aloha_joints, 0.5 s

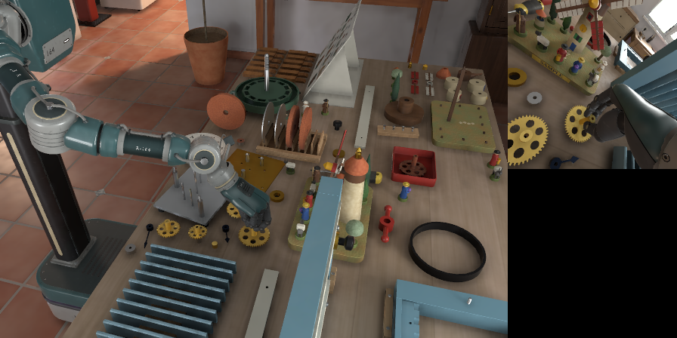R joints 70 35 -82 51 61 -43 29, 746 -266 858, 0 -1 -100, 100 -5 0, 5, tips 15 35 124, 24 54 125, 6 55 125, -10 41 59, -22 41 54. Torso joints 732. Base. Camera 952 -995 1622, -21 76 -62, 97 25 -2
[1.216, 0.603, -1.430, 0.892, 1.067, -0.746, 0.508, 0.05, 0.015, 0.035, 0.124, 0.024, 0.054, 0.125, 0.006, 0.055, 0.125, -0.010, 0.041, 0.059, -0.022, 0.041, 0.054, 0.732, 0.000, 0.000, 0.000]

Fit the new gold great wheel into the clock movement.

[1.305, 0.704, -1.388, 1.107, 1.088, -0.898, 0.493, 0.00, 0.015, 0.043, 0.121, 0.023, 0.051, 0.124, 0.006, 0.051, 0.123, -0.010, 0.043, 0.056, -0.022, 0.041, 0.051, 0.732, 0.000, 0.000, 0.000]
